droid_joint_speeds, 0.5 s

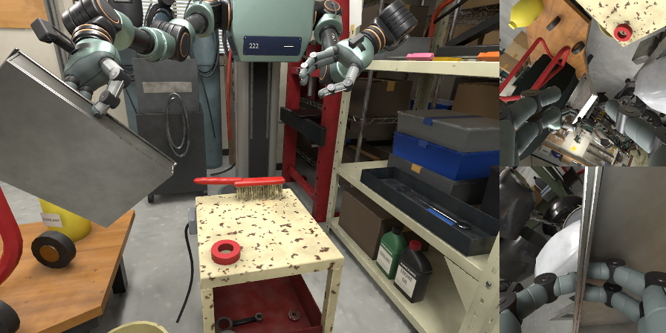R joints 62 24 34 41 -51 92, 831 -453 335, 80 13 -58, -24 -82 -51, 0, tips 0 -10 130, 12 6 131, -12 4 130. L joints 46 -12 71 46 -96 -118, 637 -49 361, 10 -83 -55, 80 40 -45, 45, tips 0 32 145, 12 -30 147, -12 -30 147. Torso joints 540. Camera 1232 -324 412, -91 20 -37, 21 98 1

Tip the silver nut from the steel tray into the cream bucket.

[0.01, 0.01, -0.02, 0.05, 0.16, 0.08, 1.00, 0.000, 0.000, 0.000, 0.000, 0.000, 0.000, 0.000, 0.002, 0.003, 0.00, 0.00, 0.00, 0.00, 0.00, 0.00, 0.64, 0.000, 0.000, 0.000, 0.000, 0.000, 0.000, 0.000, 0.000, 0.000, 0.000]
